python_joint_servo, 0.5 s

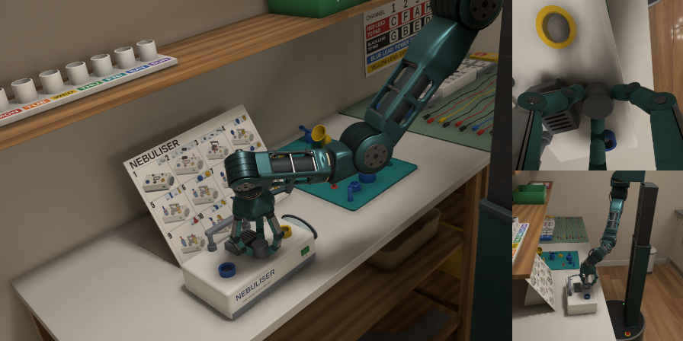R joints -76 35 67 -41 -113 -82, 259 431 106, 0 0 -100, -81 58 0, 37, tips 0 -27 153, 23 14 152, -23 13 152. Torso joints 762. Base. Camera -641 886 827, 78 -41 -47, -52 -84 -13
arm.servo_j([-1.321, 0.612, 1.168, -0.710, -1.970, -1.423])
arm.gripper.move(0.037)
arm.move_thumb(0.000, -0.027, 0.153)
arm.move_index(0.023, 0.014, 0.152)
arm.move_middle(-0.023, 0.013, 0.152)
torso.move(0.762)
base.move(0.000, 0.000, 0.000)

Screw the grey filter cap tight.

arm.servo_j([-1.330, 0.539, 1.304, -0.720, -1.829, -1.686])
arm.gripper.move(0.044)
arm.move_thumb(0.000, -0.031, 0.153)
arm.move_index(0.026, 0.016, 0.152)
arm.move_middle(-0.026, 0.015, 0.152)
